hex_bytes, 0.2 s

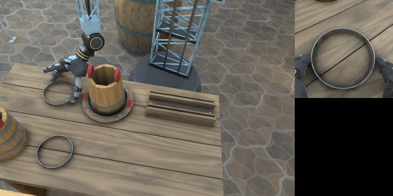R -340 850 645, -53 70 -48, -68 -1 73, 143, tips 0 -85 176, 30 124 157, 0 82 179, -30 126 156. Base. Camera 1630, 6 81 58, 100 -7 0

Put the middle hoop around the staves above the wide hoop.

80080080080080080032B8008EB8228007AC84680066881B8007BC839800800800
